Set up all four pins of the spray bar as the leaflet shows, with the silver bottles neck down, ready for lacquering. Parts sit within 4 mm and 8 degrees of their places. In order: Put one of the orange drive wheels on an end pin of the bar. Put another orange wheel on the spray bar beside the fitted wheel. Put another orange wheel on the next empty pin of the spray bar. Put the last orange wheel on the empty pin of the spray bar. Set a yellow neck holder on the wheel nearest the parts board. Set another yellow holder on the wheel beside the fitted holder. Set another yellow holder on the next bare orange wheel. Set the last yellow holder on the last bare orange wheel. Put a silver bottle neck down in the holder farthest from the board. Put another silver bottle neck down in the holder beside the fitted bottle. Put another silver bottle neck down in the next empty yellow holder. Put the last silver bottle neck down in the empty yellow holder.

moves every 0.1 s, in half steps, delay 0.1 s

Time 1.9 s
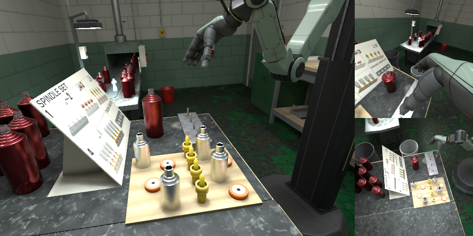C524 R515527429456588483464500593115t519487648i527625649m505626650r484626645e605539446

hold
B504500500
B516500500
B530500500
B541500500
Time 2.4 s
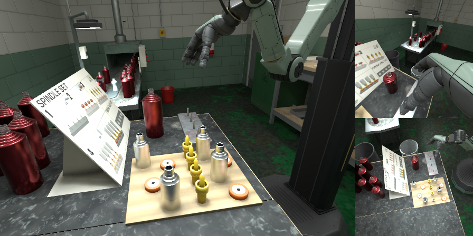C524 R512526428455588483464500593115t519487648i527625649m505626650r484626645e602539445

B546500500
B545500500
B538500500
B527500500
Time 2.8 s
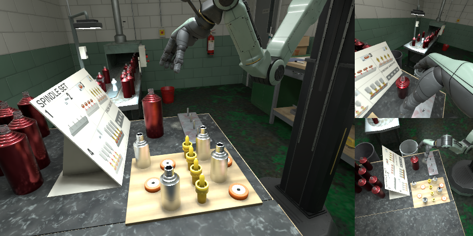C524 R491527422456588483464500593115t519487648i527625649m505626650r484626645e584539439

B513500500
hold
hold
hold
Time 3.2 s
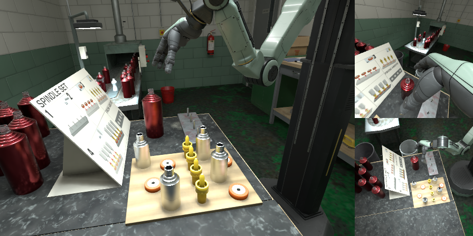C524 R487527420456588483464500593115t519487648i527625649m505626650r484626645e576539437

hold
hold
hold
Ri498500500m500485500r500494501
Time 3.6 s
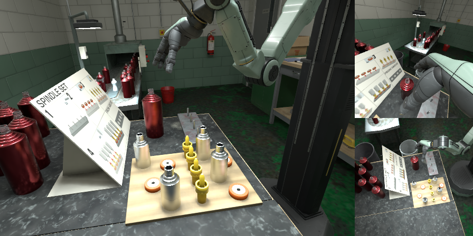C524 R487527420456588483464500593115t519487648i527625649m505626650r484626645e577539437

Ri495500500m500453488r500468498
Ri494500499m502434460r501430472
Ri495500499m503447444r503432442
Rm503476455r506463442
